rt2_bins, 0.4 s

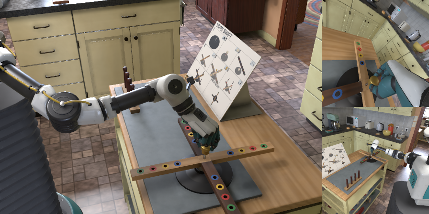R 386 -770 131, 0 0 -100, 29 -96 0, 11, tips 16 32 124, 15 70 125, 7 45 63, -10 43 56, -22 42 51. Base. Camera -310 -1278 841, 59 59 -55, 69 -72 -3

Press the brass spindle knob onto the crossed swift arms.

0 128 131 122 125 127 128 255 128 128 128 128 128 128 128 128 128 128 128 128 128 128 128 128 128 128
